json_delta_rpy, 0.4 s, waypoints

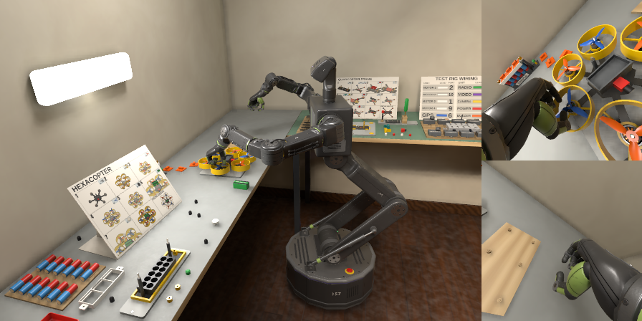R 399 -393 1009, 1 0 -100, 94 -34 1, 11, tips 17 29 106, 18 65 108, 6 44 74, -10 40 66, -21 39 59. L 589 115 874, -5 3 -100, -91 41 6, 10, tips 18 -29 106, 18 -65 108, 6 -44 74, -10 -40 66, -22 -39 60. Base. Camera 311 1711 1590, 9 -91 -39, -99 -7 -8

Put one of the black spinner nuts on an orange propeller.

{"right": {"position": {"x": 0.1, "y": -0.1, "z": -0.1}, "thumb": {"thumb_x": 0.0, "thumb_y": -0.2, "thumb_z": 0.0}, "index": {"index_x": -0.6, "index_y": -0.5, "index_z": -0.1}, "middle": {"middle_x": -0.1, "middle_y": 0.0, "middle_z": -0.6}, "ring": {"ring_x": 0.0, "ring_y": 0.0, "ring_z": -0.3}, "little": {"little_x": 0.2, "little_y": 0.0, "little_z": 0.1}}, "left": {"position": {"x": 0.1, "y": 0.0, "z": 32.8}, "thumb": {"thumb_x": 0.0, "thumb_y": 0.2, "thumb_z": 0.0}, "index": {"index_x": 0.0, "index_y": 0.6, "index_z": -0.1}, "middle": {"middle_x": -0.8, "middle_y": -0.1, "middle_z": 0.2}, "ring": {"ring_x": 0.0, "ring_y": 0.1, "ring_z": 0.0}, "little": {"little_x": 0.2, "little_y": 0.0, "little_z": 0.1}}, "base": {"forward": 0.0, "left": -0.1, "turn_left": 0.0}}
